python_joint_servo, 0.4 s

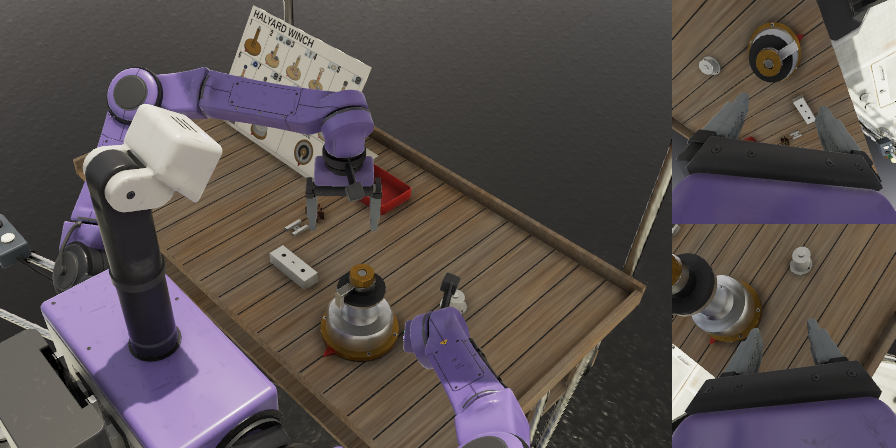R joints 155 50 27 133 90 30 19, 469 -132 105, 46 43 -77, 68 -73 0, 63. L joints 139 26 66 94 99 108 -108, 453 76 243, 0 -1 -100, -75 66 0, 94. Torso joints 680. Base. Camera -183 -618 1070, 50 56 -66, 75 -66 1
right.servo_j([2.705, 0.866, 0.476, 2.324, 1.566, 0.529, 0.323])
right.gripper.move(0.063)
left.servo_j([2.433, 0.453, 1.147, 1.635, 1.721, 1.891, -1.892])
left.gripper.move(0.094)
torso.move(0.680)
base.move(0.000, 0.000, 0.000)

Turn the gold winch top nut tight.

right.servo_j([2.705, 0.865, 0.476, 2.324, 1.566, 0.529, 0.324])
left.servo_j([2.472, 0.484, 1.128, 1.626, 1.710, 1.948, -1.960])
